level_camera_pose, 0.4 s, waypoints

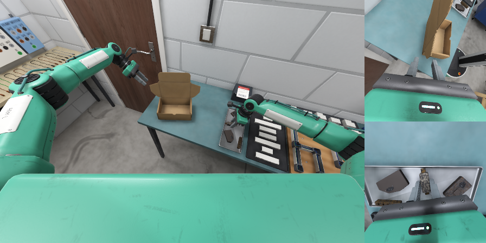R 318 653 417, -17 98 4, 20 0 98, 24. L -229 484 619, 64 76 -14, -3 -15 -99, 35. Base. Head 0 56. Camera 671, 0 83 56, 100 0 0
R580663354483598504520500598024 L443621405564576486497485401035 B500500500 E500500

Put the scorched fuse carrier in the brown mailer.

R580663354483598503520500598018
